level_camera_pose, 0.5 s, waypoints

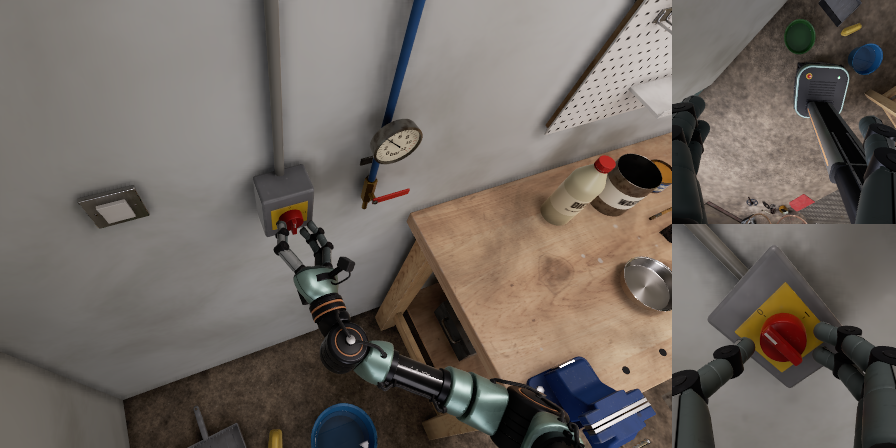R -15 700 387, -37 0 93, 71 64 29, 50, tips 0 -34 145, 12 33 147, -12 33 147. L -123 563 -522, 0 100 0, 40 0 92, 126, tips 0 75 145, 12 -74 147, -12 -74 147. Camera 1865, 7 86 50, 100 -9 0
R496675347463500593571564529050t500500500i500500500m500500500 L469641120500600500540500592126t500500500i500500500m500500500

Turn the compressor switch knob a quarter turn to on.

R495675349462500593571564529036t500503500i500489500m500492500 L469641119500600500540500592126
